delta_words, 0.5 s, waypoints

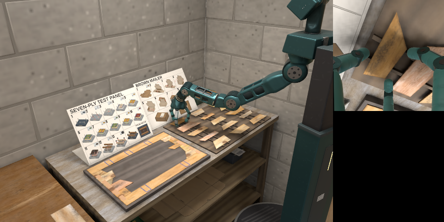R 50 833 1566, 0 100 0, 68 0 -73, 74, tips 0 -46 152, 39 23 152, -39 22 152. Base. Camera 867, -1 44 90, 100 3 0

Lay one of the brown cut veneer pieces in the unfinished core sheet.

R down 1 near 1 close 24t500513500i488493500m511493500 B500500500
